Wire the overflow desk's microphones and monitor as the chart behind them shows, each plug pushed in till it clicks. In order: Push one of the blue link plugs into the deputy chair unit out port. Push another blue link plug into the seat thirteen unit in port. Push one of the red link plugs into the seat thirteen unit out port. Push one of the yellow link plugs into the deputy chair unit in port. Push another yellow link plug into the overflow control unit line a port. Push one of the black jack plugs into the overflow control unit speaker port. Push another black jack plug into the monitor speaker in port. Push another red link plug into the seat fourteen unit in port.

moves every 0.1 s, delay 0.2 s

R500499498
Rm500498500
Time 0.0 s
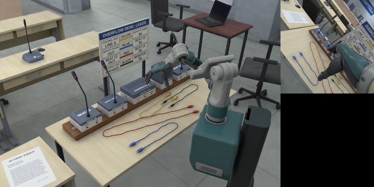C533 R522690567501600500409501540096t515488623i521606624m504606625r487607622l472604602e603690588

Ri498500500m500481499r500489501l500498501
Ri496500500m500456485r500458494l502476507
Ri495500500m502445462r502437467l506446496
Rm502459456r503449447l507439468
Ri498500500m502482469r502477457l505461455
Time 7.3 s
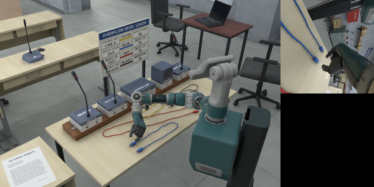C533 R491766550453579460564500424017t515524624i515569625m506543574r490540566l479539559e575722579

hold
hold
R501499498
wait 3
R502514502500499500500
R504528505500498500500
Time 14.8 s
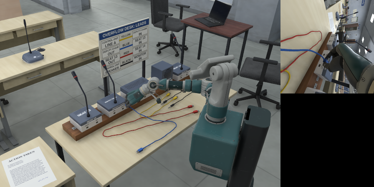C533 R482752606458579545428501431003t515535624i516559625m507545563r490542556l478542551e597706586

R499520501498500502500
R498538504496500503500
R496539506496500502500
R494521507498501502500
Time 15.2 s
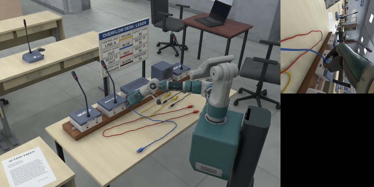C533 R482757607457579543428498431003t515535624i516559625m507545563r490542556l478542551e597707586

R494507505
R496502503500500500500
R498499502
hold
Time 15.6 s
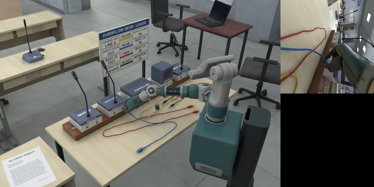C533 R479766610455579541427495432003t515535624i516559625m507545563r490542556l478542551e594713584

hold
hold
R500497499
R499497500
R499497501
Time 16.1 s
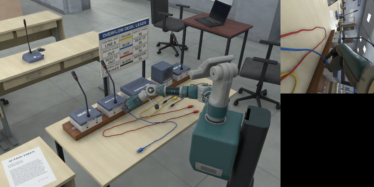C533 R479766610455580541428495431003t515535624i516559625m507545563r490542556l478542551e593714584

R498499501
R498498501
R498499501
R499499500
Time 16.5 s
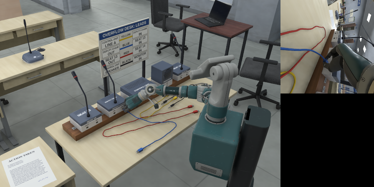C533 R478765611455580541428495431003t515535624i516559625m507545563r490542556l478542551e592714584

hold
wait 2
R499499500t505535483i507465481
R498499502t507541476i509459474r500501500
R497499504501499500500t507543475i509458473
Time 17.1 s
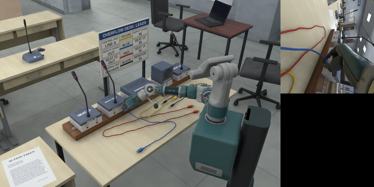C533 R478765611455580541428495431003t515535624i516559625m507545563r490542556l478542551e591714584

R496498505501498500500i509458473
R495498507500498500500t506541476i509457472
R495499507500498500500
R495499509500498500500
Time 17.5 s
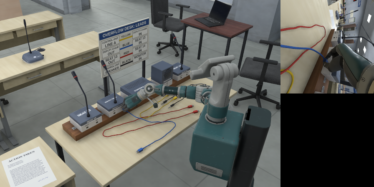C533 R477765613455580541429495430001t516536624i516560625m507545563r490543556l478542551e589715583

R494499510
R494499510501499501500t503538478i510455471
R495500508t503538477i509455472
hold
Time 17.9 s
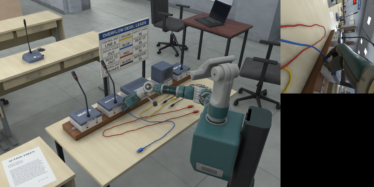C533 R476765614454580538431495428000t518539623i516562626m507545563r490543556l478542551e586716583

R497499504501502501500
R498499501501504501500
R498500500
hold
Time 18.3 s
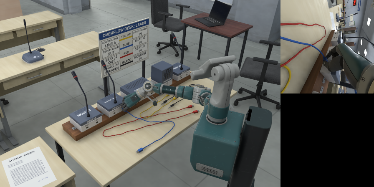C533 R476765614454580538432495427000t519539622i516562626m507545563r490543556l478542551e586716583

hold
R500499499500500500500
hold
hold
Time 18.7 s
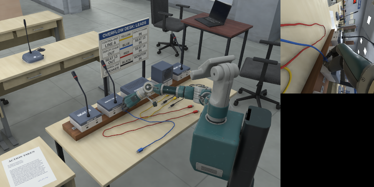C533 R476765614454580539430495428000t518539623i516562626m507545563r490543556l478542551e587716583

R499499499t505538477
R501499498500500500500
hold
hold
hold
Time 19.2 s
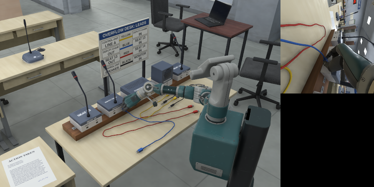C533 R476765614454580539431495428000t517539623i516562626m507545563r490543556l478542551e587716583

Rt505537478i509456474
Rt502519492i504477491
Rt500499500i500500501
R500499499i500501500
Rt500499500i499502500
Rt500499499i499502499
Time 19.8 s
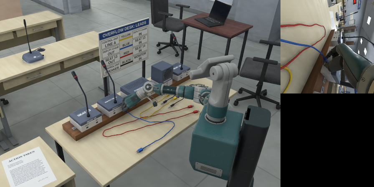C533 R476765614454580539431495428002t517537623i516563626m507545563r490543556l478542551e588716583

Rt500498499i499503499
Rt499489500i500507499m500500502r500500503l500499503
Rt499489501i500505500m500499507r500498506
Ri500502500m500499509r500499504l501497504
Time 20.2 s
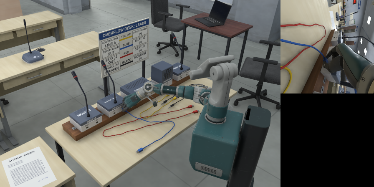C533 R476765614454580539431495428006t517535623i515566625m507545563r490543556l478542551e587716583

Rt499497501m500499508r500497504l501499504
Rr500498504l501499504
Ri500499500m499500502
R501492498501501500500m499500502l500500502
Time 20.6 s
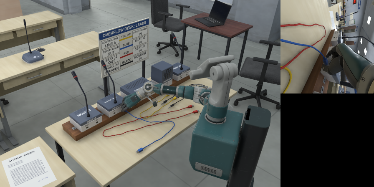C533 R476765614454580539431495428018t516524624i515570625m507543571r490541561l479539556e587716583

R502481498501501501500r500501502
R509471491501498501500l500500501
R520467480500494500500
R527473470500488500500
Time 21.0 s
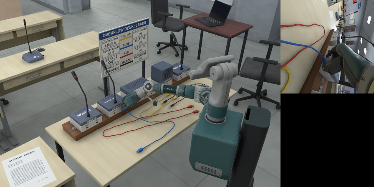C533 R476762614454580540430495429017t515524624i515570625m506543574r490540565l479539559e589714584

R527484466501484500500
R521495465501481499500
R515498468501480499500
R511500470500479500500
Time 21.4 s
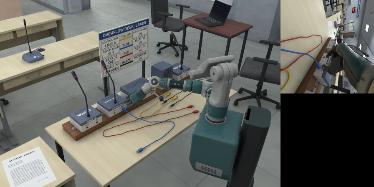C533 R485752604449579534441496420017t515524624i515570625m506543574r490540566l479539559e599707585

R510501471500479500500
R509502471500480500500
R507501471500480500500
R507501472501480500500
